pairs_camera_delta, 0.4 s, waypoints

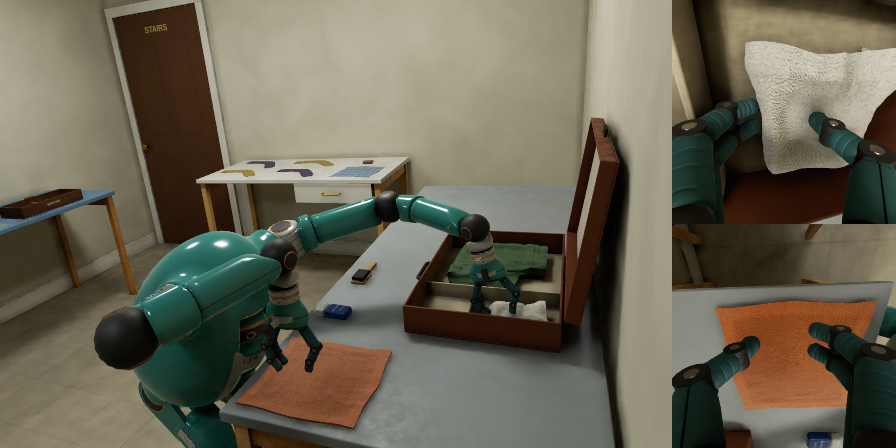R -85 284 1007, 10 95 31, -92 -3 40, 46, tips 0 -32 145, 12 31 146, -12 31 147. L 429 226 1297, 33 92 21, 86 -20 -48, 48, tips 0 33 145, 12 -32 146, -12 -32 147. Base. Camera 1506, -10 -94 -31

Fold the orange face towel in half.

R: grip=+1 thumb thumb_x=+0 thumb_y=+0 thumb_z=+0 index index_x=+0 index_y=+0 index_z=+0 middle middle_x=+0 middle_y=+0 middle_z=+0 | L: position x=-10 y=-86 z=-29 rotation rx=-0.3 ry=+0.2 rz=-0.7 grip=-1 thumb thumb_x=+0 thumb_y=+0 thumb_z=+0 index index_x=+0 index_y=+1 index_z=+0 middle middle_x=+0 middle_y=+0 middle_z=+0
